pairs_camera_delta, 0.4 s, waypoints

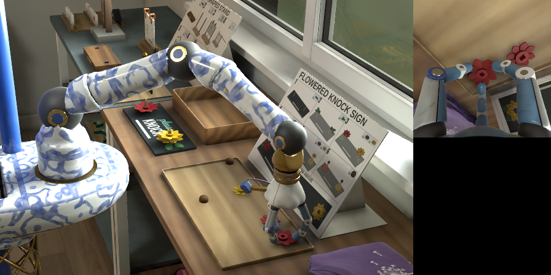R 176 225 1560, -2 89 45, 64 -34 69, 45, tips 0 -29 145, 26 14 146, -29 16 146. Base. Camera 930, 2 -89 -46

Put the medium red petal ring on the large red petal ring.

position x=-4 y=-21 z=-2 rotation rx=+0.0 ry=+0.2 rz=+0.2 grip=-15 thumb thumb_x=+0 thumb_y=+1 thumb_z=+0 index index_x=-4 index_y=-1 index_z=-1 middle middle_x=+5 middle_y=-2 middle_z=-1 | base forward=+0 left=+0 turn_left=+0.0
